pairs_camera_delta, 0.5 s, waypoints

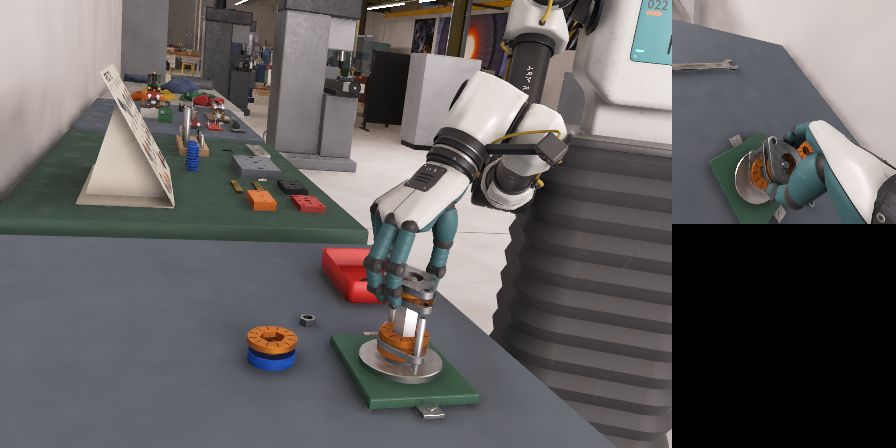R 82 70 693, -11 96 26, -75 9 -66, 51, tips 15 14 124, 24 80 125, 6 80 125, -10 43 56, -22 41 51. Base. Camera 333, 11 -96 -25

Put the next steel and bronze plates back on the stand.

position x=+0 y=+8 z=+2 rotation rx=+0.0 ry=+0.7 rz=+0.1 grip=-14 thumb thumb_x=+2 thumb_y=+29 thumb_z=-7 index index_x=-1 index_y=-14 index_z=-2 middle middle_x=+0 middle_y=-15 middle_z=-4 ring ring_x=+0 ring_y=+0 ring_z=+0 little little_x=+0 little_y=+0 little_z=+0 | base forward=+0 left=+0 turn_left=+0.0
